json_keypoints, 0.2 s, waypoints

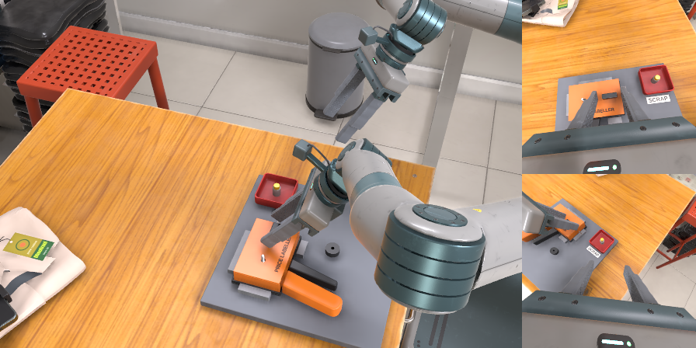R 514 79 158, 44 32 -84, 58 -81 0, 70. L 558 310 72, 58 4 -82, 6 -100 0, 54. Camera 283 1009 1006, 27 -63 -72, -93 -38 -2
{"right": {"points": [460.6, 40.7, 258.4, 487.7, 115.9, 158.2, 540.2, 42.3, 157.9]}, "left": {"points": [489.4, 305.0, 170.6, 560.8, 272.8, 72.4, 556.0, 346.6, 72.6]}}

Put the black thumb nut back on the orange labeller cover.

{"right": {"points": [460.4, 40.6, 258.4, 487.6, 115.7, 158.2, 540.1, 42.2, 158.0]}, "left": {"points": [479.6, 301.7, 200.0, 548.9, 271.3, 99.8, 540.9, 344.7, 99.2]}}
